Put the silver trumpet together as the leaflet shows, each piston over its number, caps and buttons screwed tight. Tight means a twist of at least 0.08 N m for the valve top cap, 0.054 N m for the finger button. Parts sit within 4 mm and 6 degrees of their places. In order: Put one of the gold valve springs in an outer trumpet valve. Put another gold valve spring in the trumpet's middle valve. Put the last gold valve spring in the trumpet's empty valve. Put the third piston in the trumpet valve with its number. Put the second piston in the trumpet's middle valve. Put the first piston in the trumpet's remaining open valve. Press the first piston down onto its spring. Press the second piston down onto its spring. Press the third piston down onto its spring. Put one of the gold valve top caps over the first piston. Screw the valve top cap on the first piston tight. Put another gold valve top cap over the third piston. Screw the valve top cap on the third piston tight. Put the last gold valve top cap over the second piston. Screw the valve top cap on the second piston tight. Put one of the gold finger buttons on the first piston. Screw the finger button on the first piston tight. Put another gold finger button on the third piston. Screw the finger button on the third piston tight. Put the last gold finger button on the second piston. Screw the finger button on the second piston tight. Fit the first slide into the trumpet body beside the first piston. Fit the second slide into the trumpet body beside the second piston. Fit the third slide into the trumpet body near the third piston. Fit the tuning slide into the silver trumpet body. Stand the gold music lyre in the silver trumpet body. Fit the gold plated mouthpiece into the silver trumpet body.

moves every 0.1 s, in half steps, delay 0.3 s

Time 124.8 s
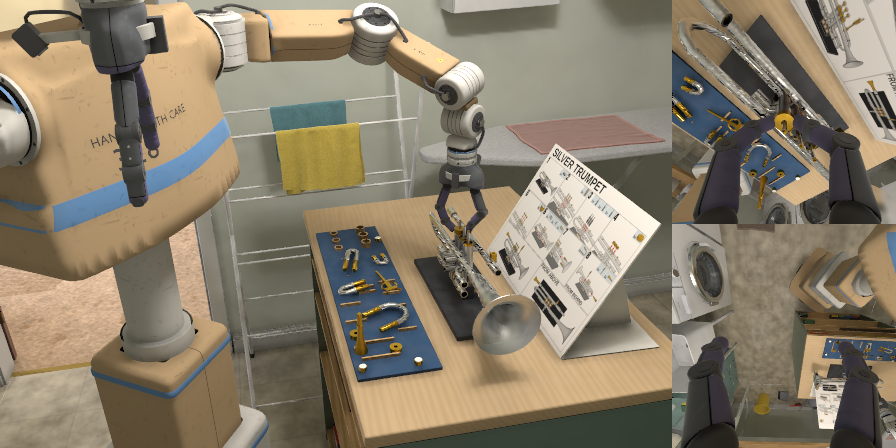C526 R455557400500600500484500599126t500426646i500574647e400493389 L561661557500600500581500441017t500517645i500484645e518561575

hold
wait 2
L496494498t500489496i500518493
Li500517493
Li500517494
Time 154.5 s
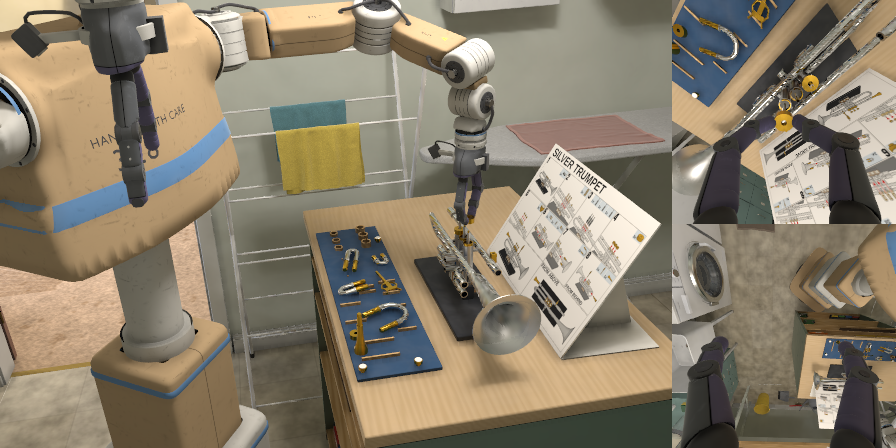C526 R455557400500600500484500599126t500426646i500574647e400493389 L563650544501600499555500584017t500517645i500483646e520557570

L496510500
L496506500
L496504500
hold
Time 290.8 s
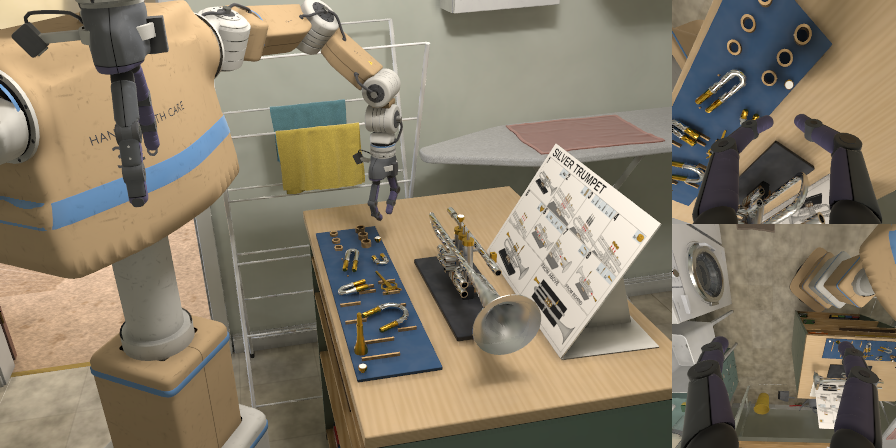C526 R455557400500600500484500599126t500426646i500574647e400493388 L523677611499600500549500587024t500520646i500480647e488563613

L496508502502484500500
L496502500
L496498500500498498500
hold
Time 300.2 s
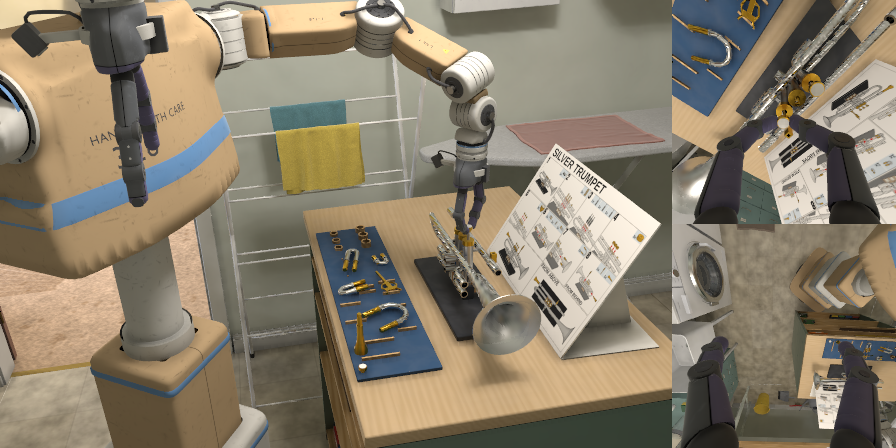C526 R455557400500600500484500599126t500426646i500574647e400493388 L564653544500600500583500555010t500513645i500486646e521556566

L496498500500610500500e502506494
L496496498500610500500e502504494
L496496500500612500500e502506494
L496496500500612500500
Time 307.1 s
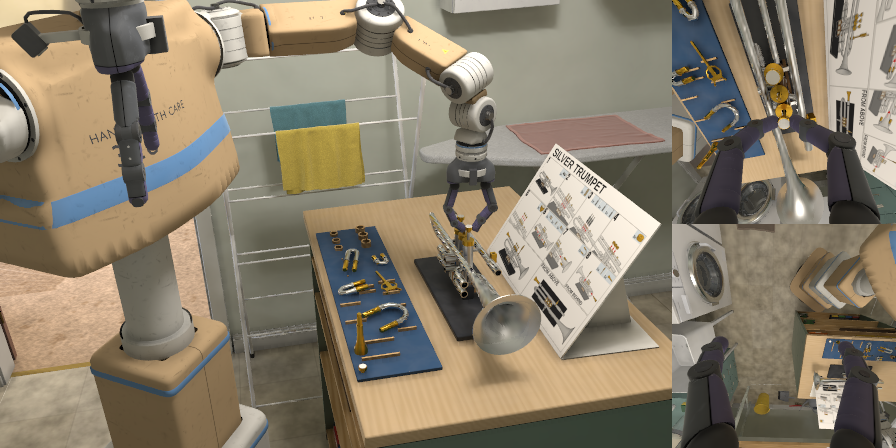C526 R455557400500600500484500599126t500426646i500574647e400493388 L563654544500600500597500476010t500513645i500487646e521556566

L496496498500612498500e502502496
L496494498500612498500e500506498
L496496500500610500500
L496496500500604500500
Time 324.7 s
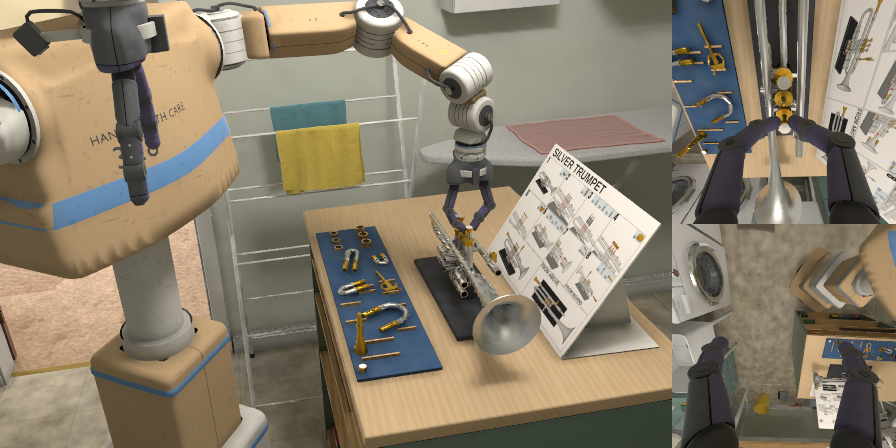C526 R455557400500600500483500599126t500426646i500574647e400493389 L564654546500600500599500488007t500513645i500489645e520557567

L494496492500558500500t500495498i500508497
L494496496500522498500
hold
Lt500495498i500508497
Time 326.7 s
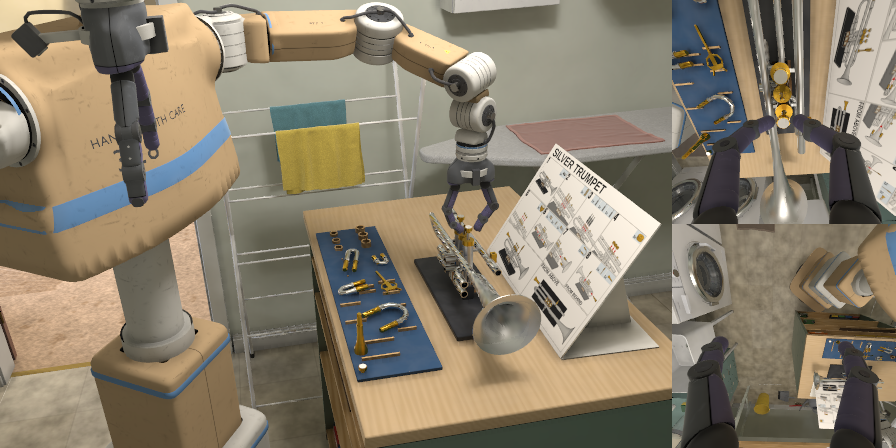C526 R455557400500600500484500599126t500426646i500574647e400493389 L563654544500600500599500511019t500518646i500482646e520560567

Lt500487494i500521490
Lt500478489i500531482
L496496500500508500500t500480490i500528484
L496496500500542500500i500527486
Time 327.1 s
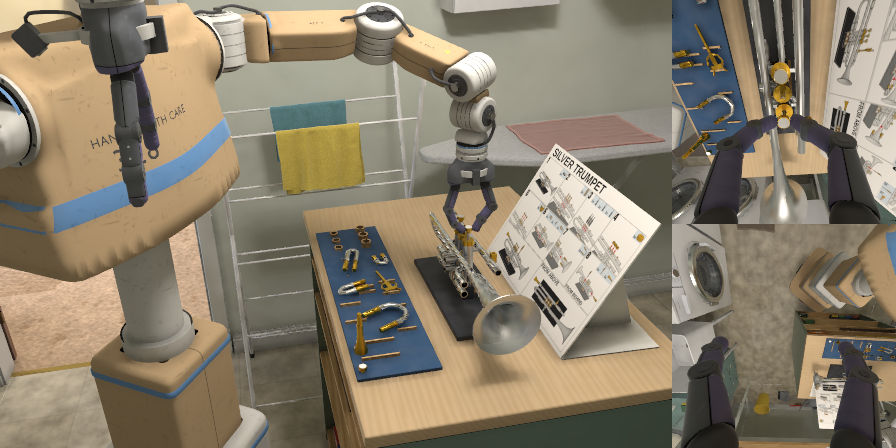C526 R455557400500600500484500599126t500426646i500574647e400493389 L563654544500600500599500511011t500514645i500487646e520560567

L496496498500578498500t500481491
L496496498500592498500
L496496500500584500500t500482491
L498496504500562500500
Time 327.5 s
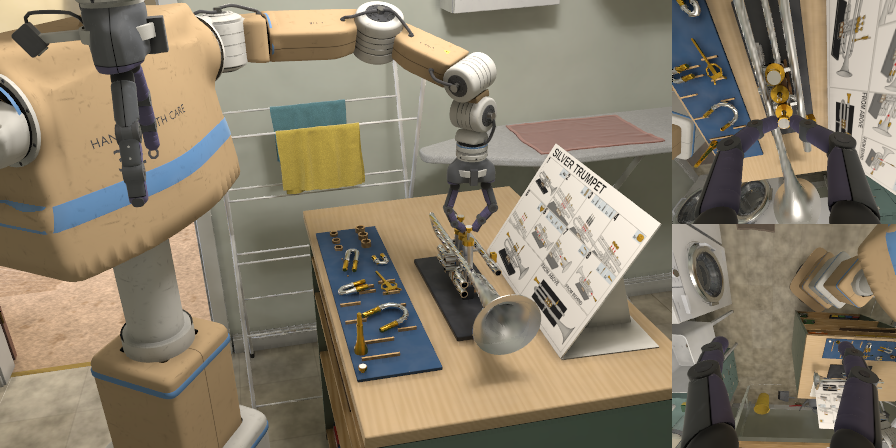C526 R455557400500600500484500599126t500426646i500574647e400493389 L564654544500600500598500480010t500513645i500487645e520559567

L498496506500534500500t500483492i500525487
L500496506500516500500t500484493i500524488
L500496506502508498500t500489495i500518492
Lt500496499i500506498
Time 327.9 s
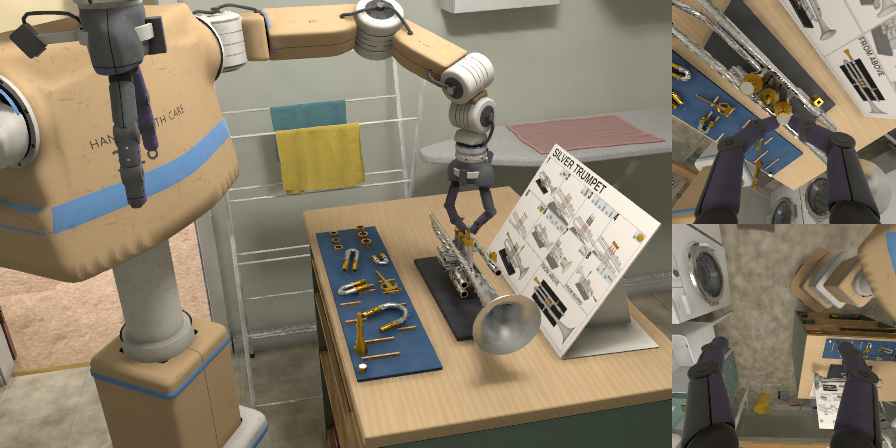C526 R454557399500600500484500599126t500426646i500574647e400493389 L563654543500600499578500438006t500512644i500488645e520557567

Lt500501500i500499500
L500498506500498500500t500503500i500498500
hold
hold
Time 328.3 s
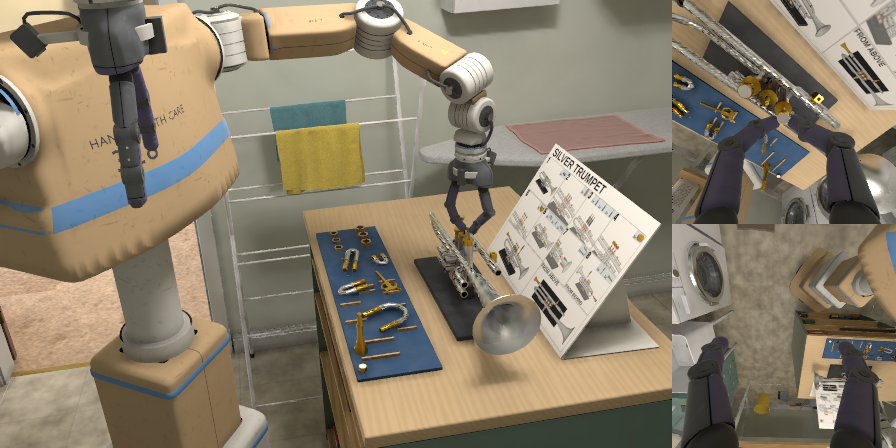C526 R454557399500600500484500599126t500426646i500574647e400493389 L563653544500600500576500435010t500513645i500487646e520557567

hold
Lt500495499i500508498
Lt500490497i500515494
L496496500500496500500i500515494
L496496500500492500500
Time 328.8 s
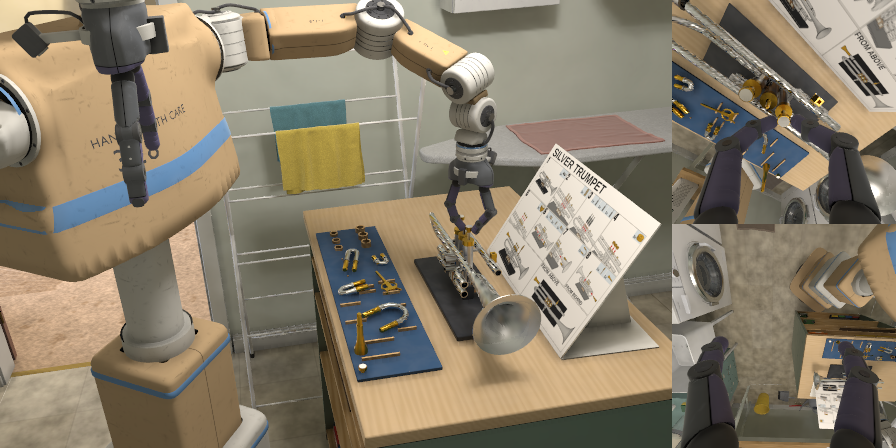C526 R455557400500600500484500599126t500426646i500574647e400493389 L563654544500600500577500436013t500515645i500486646e520557567

L498496500500488500500t500492497i500513495
L498498500500486500500t500493497i500511496
L496498500500488500500
Lt500494498i500510497
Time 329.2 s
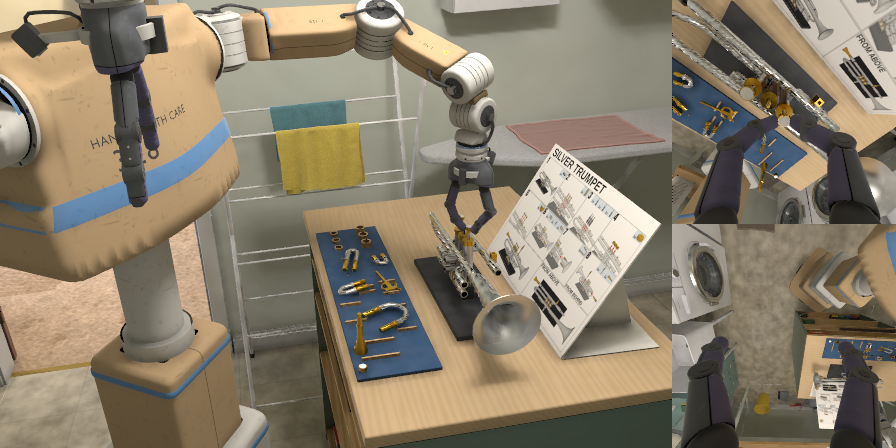C526 R455557400500600500484500599126t500426646i500574647e400493389 L563654544500600500580500440011t500514645i500487646e520558567

hold
Lt500495498i500509497
hold
Lt500497499i500504498
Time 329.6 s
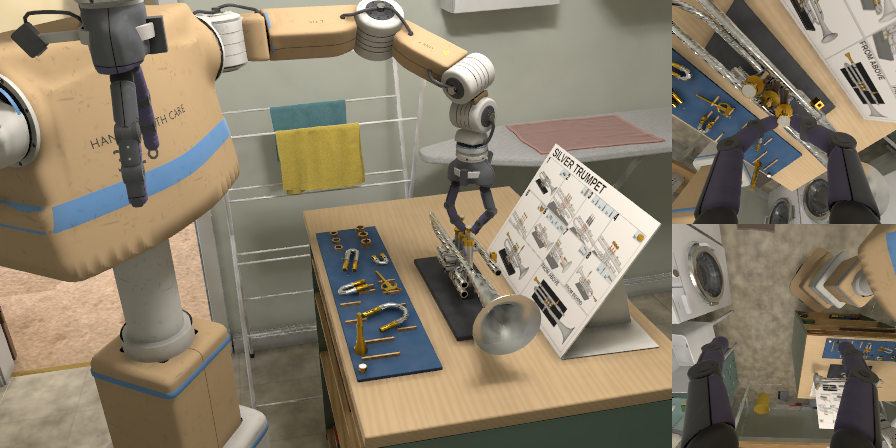C526 R455557400500600500484500599126t500426646i500574647e400493389 L563654544500600500583500444012t500515645i500486646e520558567

Lt500499500i500501500
Lt500502500i500498500
Lt500504500i500496500
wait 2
Lt500501500i500498500
Lt500501500
L496484498t500502500i500498500
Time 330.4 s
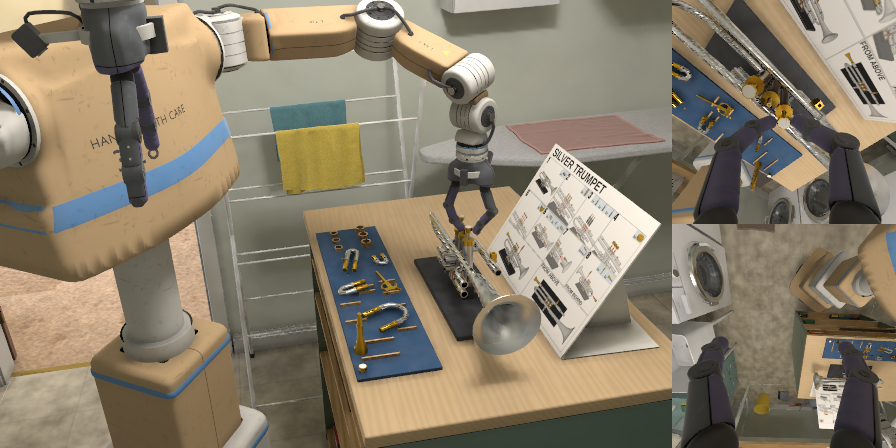C526 R455557400500600500484500599126t500426646i500574647e400493389 L563654544500600500583500444020t500519645i500482646e520558567

L496466498
L482460484500492498500
L453472459500478500500
L431494435500468500500e500494500
L419516423500468500500
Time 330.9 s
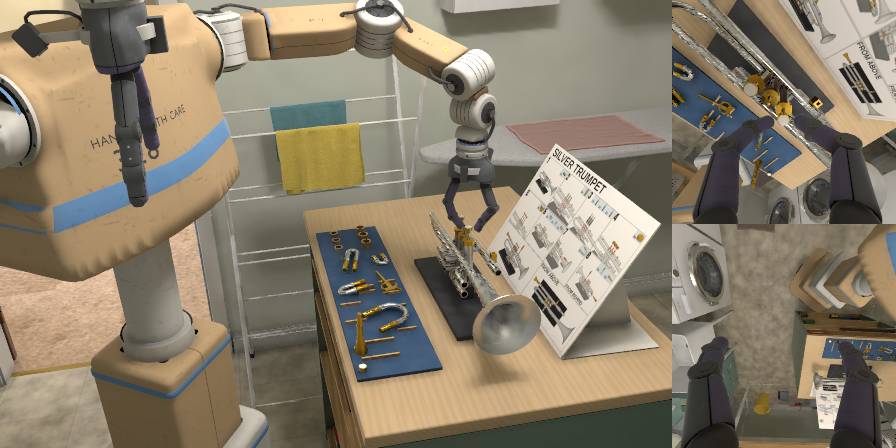C526 R455557400500600500484500599126t500426646i500574647e400493389 L563650544500600500583500445023t500520645i500480646e520555569

L413530417500472502500
L413538419500474502500
L413542417500474500500
L413544417500474500500
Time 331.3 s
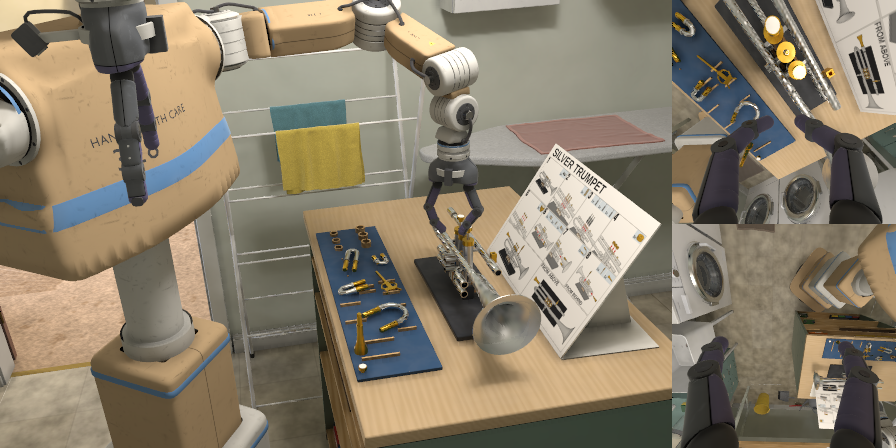C526 R454557400500600500484500599126t500426646i500574647e400493389 L549651530501600500593499464024t500520646i500480646e520556567

L415546419498474500500
L415550421498474500500
L417552423500474500500e493546420
L423554427500476500500
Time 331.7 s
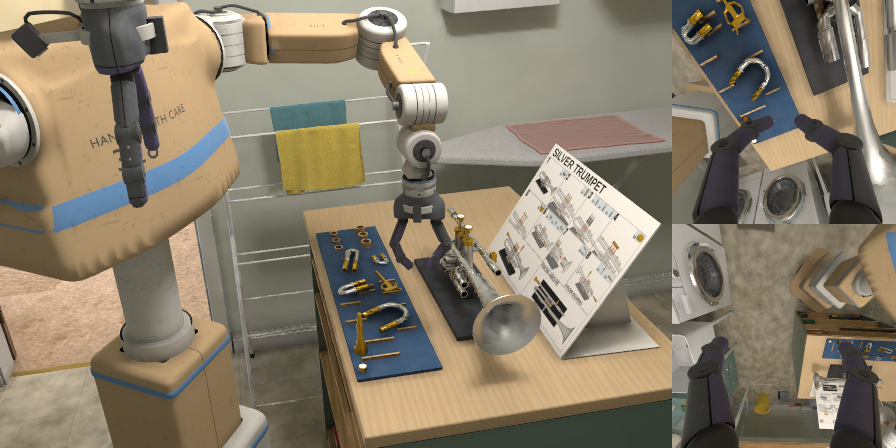C526 R455557400500600500484500599126t500426646i500574647e400493389 L531660512501600501598500482024t500521646i500480646e521565556

L429554433498476500500
L441550447498476500500
L459542465498480500500
L478530482500488500500
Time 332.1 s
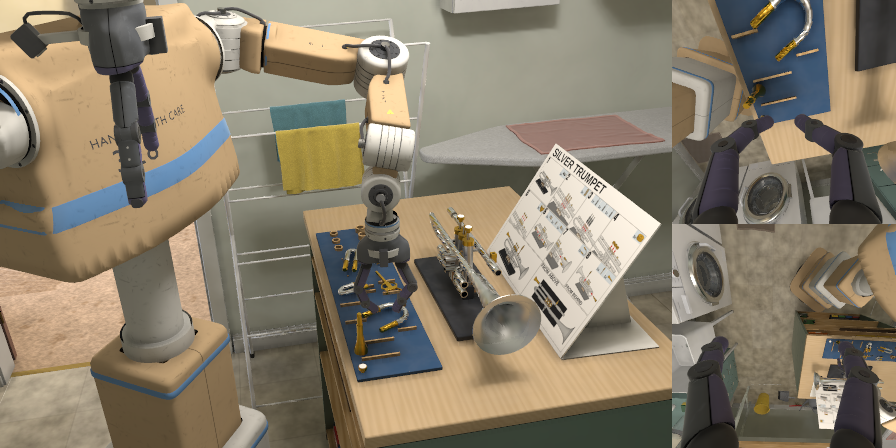C526 R454557399500600500484500599126t500426646i500574647e400493389 L514673496500600501600500500024t500521646i500480646e519576539

L490518494500494500500
L496508498498496500500
L498502500
hold
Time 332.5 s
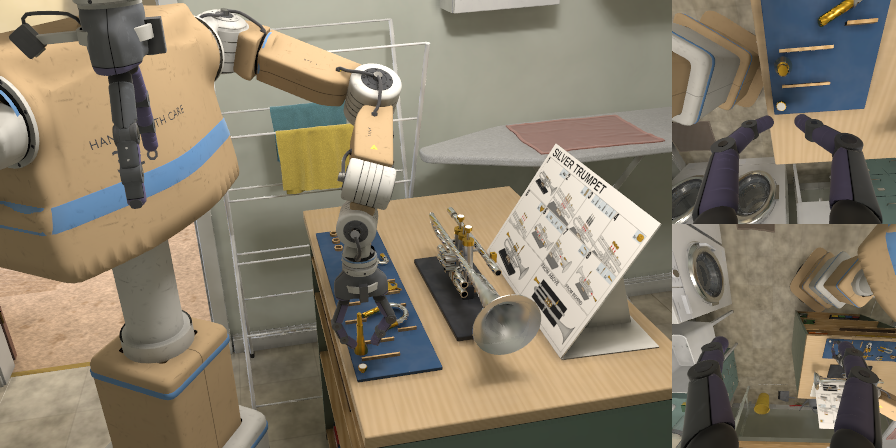C526 R454557399500600500484500599126t500426646i500574647e400493389 L506681489500600501599500513024t500521646i500480646e515583532

hold
hold
hold
hold
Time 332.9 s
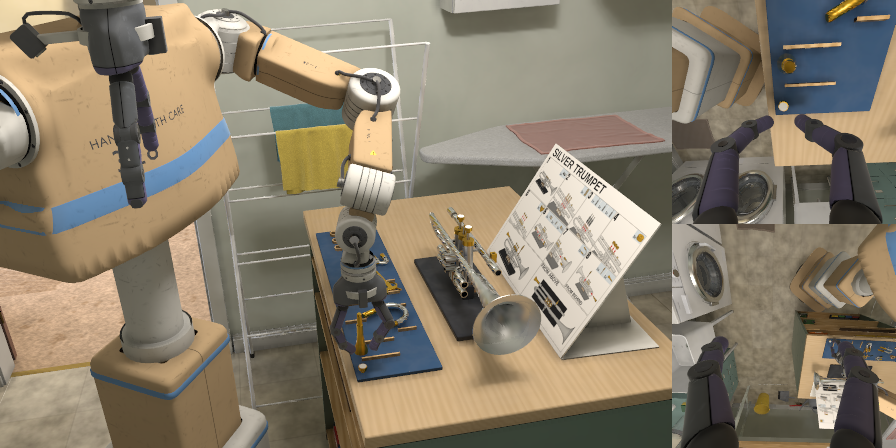C526 R454557399500600500484500599126t500426646i500574647e400493389 L506682488500600500599500514024t500521646i500480646e515583533

hold
hold
L500500504
hold
L500498504
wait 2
L496514502
L494530502502500500500
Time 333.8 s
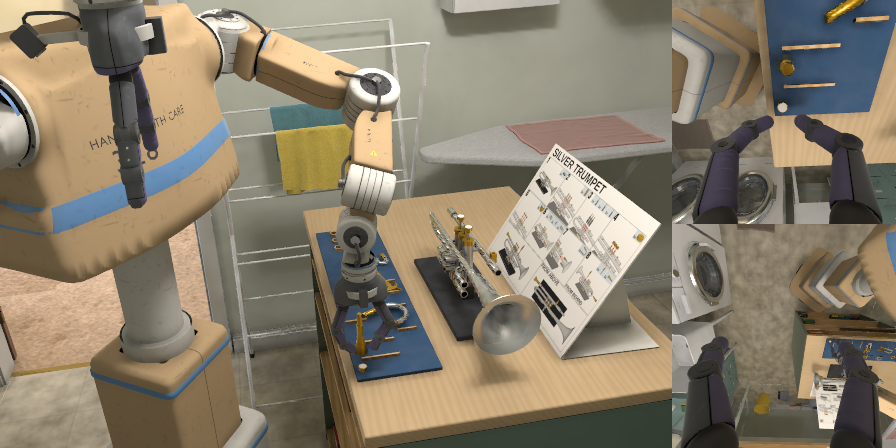C526 R454557399500600500484500599126t500426646i500574647e400493389 L507682489500600500599500514024t500521646i500480646e515583533

L494536502
L496536504
L498530502
L498520502500502500500t500496500i500504500
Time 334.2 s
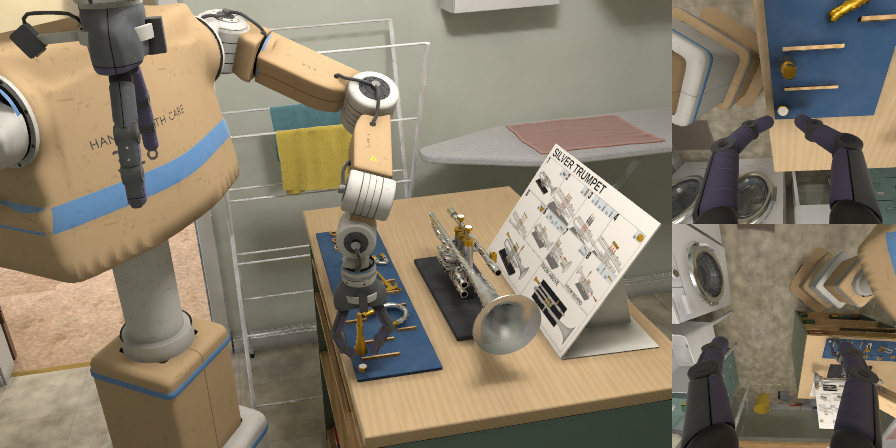C526 R454557399500600500484500599126t500426646i500574647e400493389 L506687489500600501599500514024t500521646i500480646e513587532

L500510502
L498504502i500504500
Li500501500
Lt500494498i500510497
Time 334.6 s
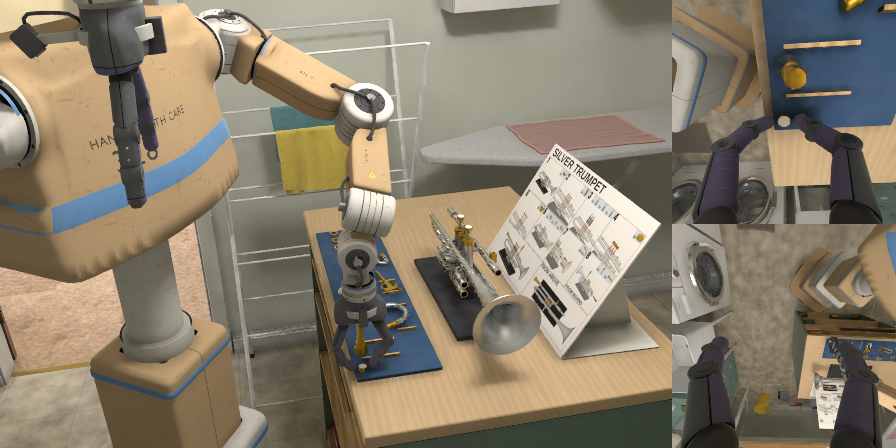C526 R454557399500600500484500599126t500426646i500574647e400493389 L506693489500600501599500513020t500518646i500482646e511590531

Lt500497500i500503500
Lt500494498i500511496
L498494502t500486494i500522490
L500482502t500484492i500524487
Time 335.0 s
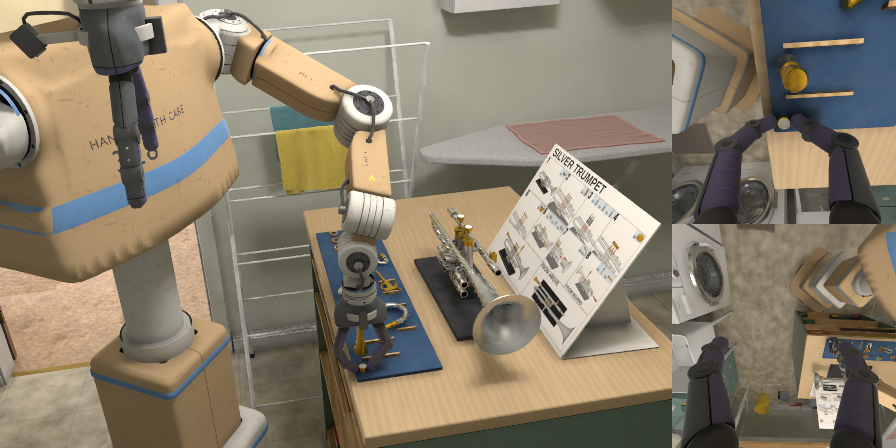C526 R454557399500600500484500599126t500426646i500574647e400493389 L506694489500600501599500513012t500515645i500486646e511590531

L502466504500498500500t500485494i500521490
L510450516500488500500t500487495i500519492
L525442532500478500500t500488496i500517493
L543438551500474500500t500489495i500516493e529456556
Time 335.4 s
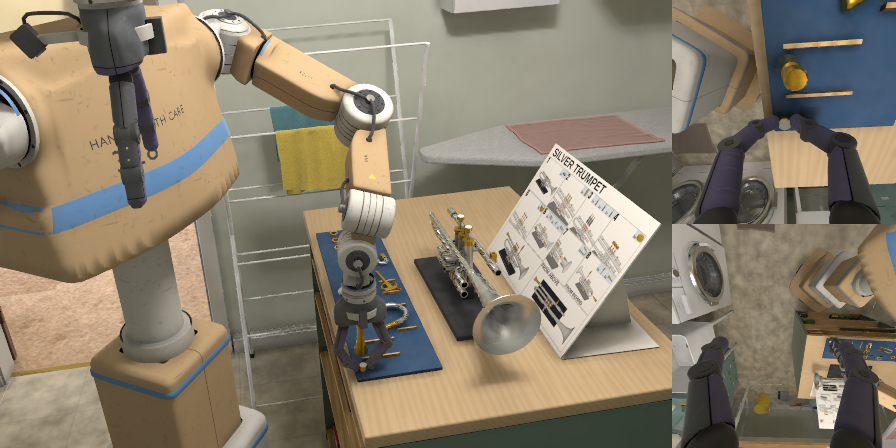C526 R454557399500600500484500599126t500426646i500574647e400493389 L506690489500600501599500514010t500514645i500488645e512588532

L557436567500472500500t500489496i500516493e529448570
L565436575500472500500t500490496
L569438581500472502500i500515494
L569442581500474502500
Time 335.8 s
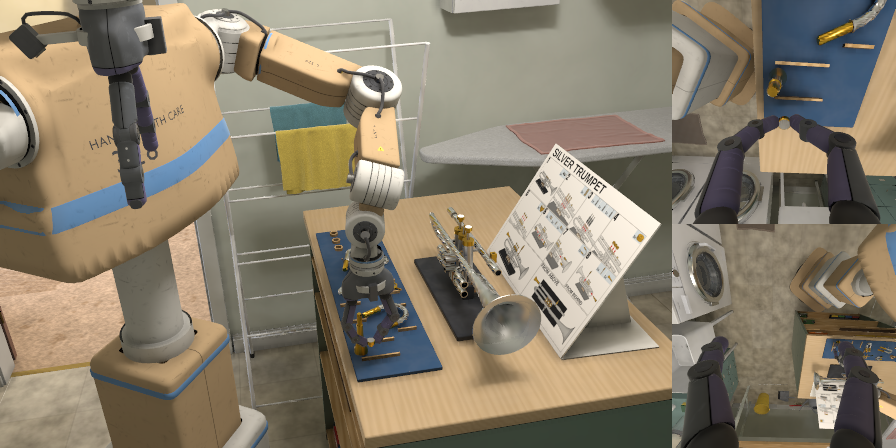C526 R454557399500600500484500599126t500426646i500574647e400493389 L515677499500600500595499532010t500514645i500487646e518579544

L569444581500474500500
L571444581502474500500
L571448581502474500500i500514494
L573450583500472500500
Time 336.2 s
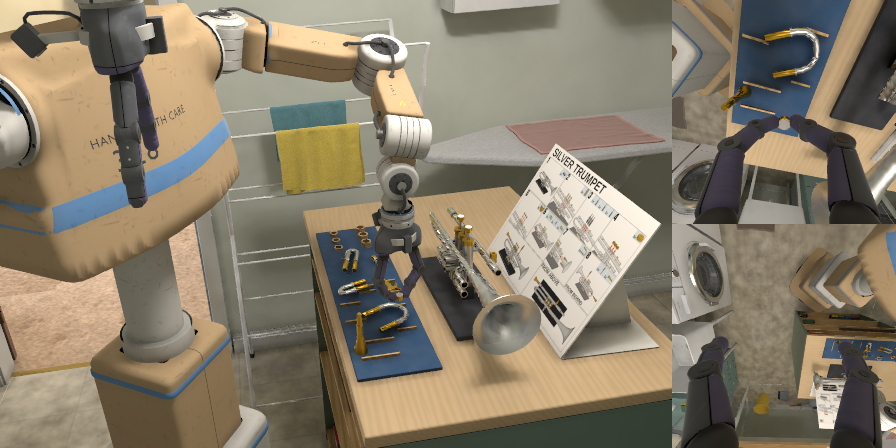C526 R454557400500600500484500599126t500426646i500574647e400493389 L529666514500600500588500548010t500514645i500487646e520569562

L571452581500472500500e495460532
L567456577502474500500e496460516
L565462573502474498500e500474508
L555474565502474498500e500492502
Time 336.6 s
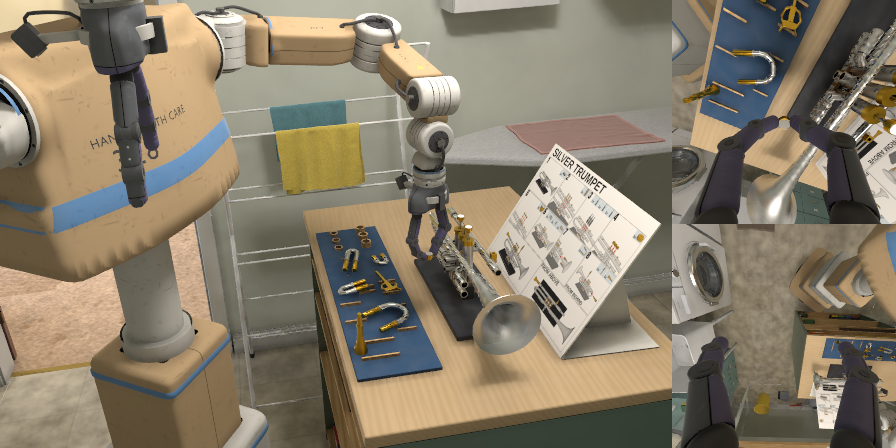C526 R455557400500600500484500599126t500426646i500574647e400493389 L547654534499600500574501567010t500514645i500487646e519562573

L549482555502474500500e506496488
Re506500502 L531496537502478500500e506502484
L514504520500484498500
L504504508
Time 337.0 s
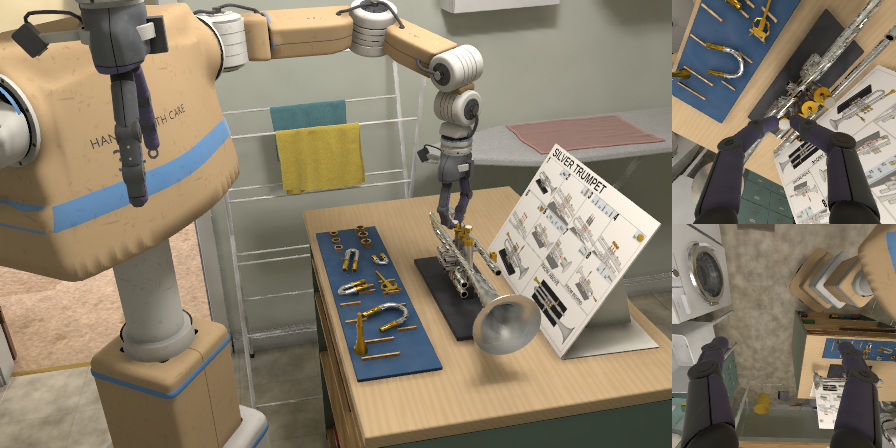C526 R455557400500600500484500599126t500426646i500574647e400494390 L560649548499600500560501580010t500514645i500487646e518558574

L500504502
L498498500502498500500
L496498500
hold
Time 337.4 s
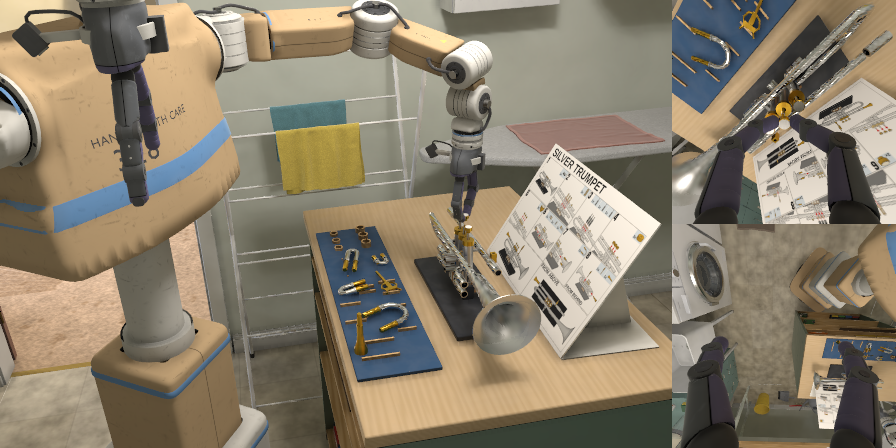C526 R455557400500600500484500599126t500426646i500574647e400493389 L563650551499600500554501584010t500514645i500487646e519559573

hold
hold
hold
hold
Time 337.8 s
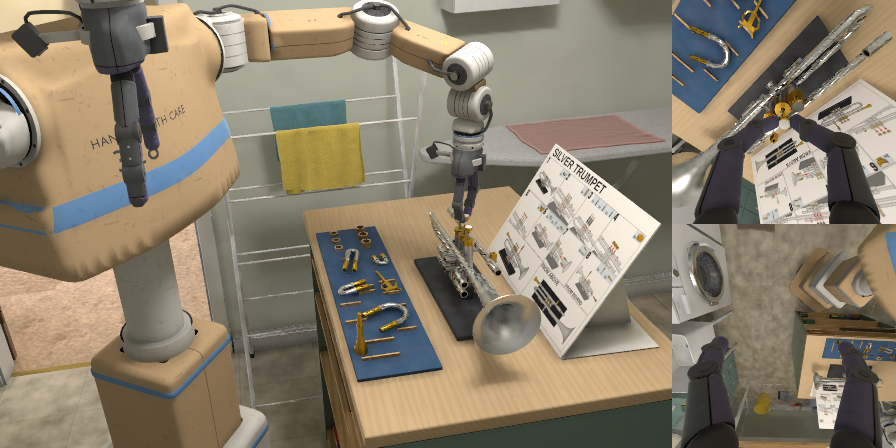C526 R455557400500600500484500599126t500426646i500574647e400493389 L563650551499600501553500585010t500514645i500487646e519559573

L494494496
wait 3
L494500498
L492504498498500498500
L492506498
L492504498
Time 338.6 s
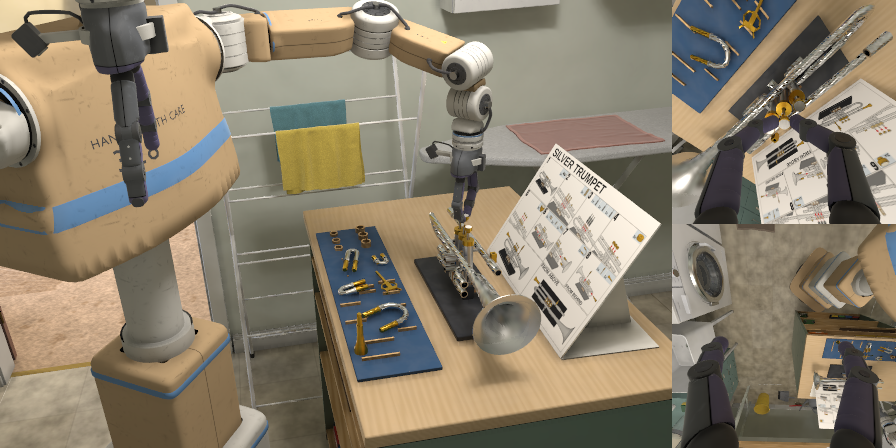C526 R455557400500600500484500599126t500426646i500574647e400493389 L562650551499600501553500585010t500514645i500487646e519559573

L494502498
L496502498
L496502498
L496502500
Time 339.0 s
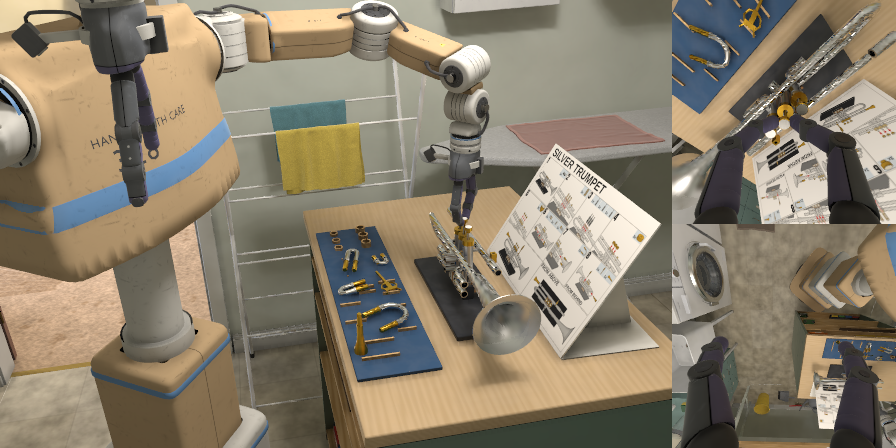C526 R455557400500600500484500599126t500426646i500574647e400493389 L562652551500600500553500585010t500514645i500487646e518560574

hold
hold
L496498498
hold
